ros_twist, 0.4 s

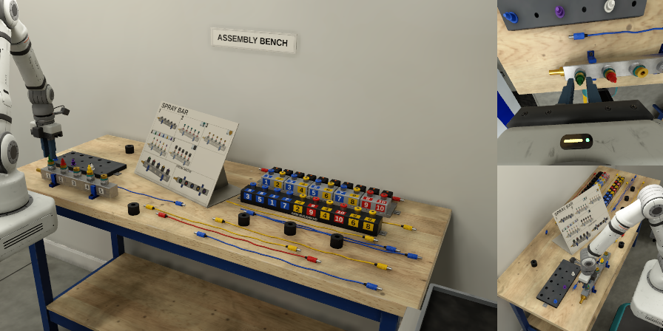R 409 201 107, -1 0 -100, -2 -100 0, 23. Base. Camera -716 -1198 741, 82 43 -38, 47 -88 1

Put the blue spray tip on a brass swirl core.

twist: {linear: {x: 0.080, y: 0.083, z: 0.056}, angular: {x: 0.00, y: 0.00, z: 0.00}}
gripper: {position: 0.023}
cmd_vel: {linear: {x: 0.000, y: 0.000}, angular: {z: 0.000}}
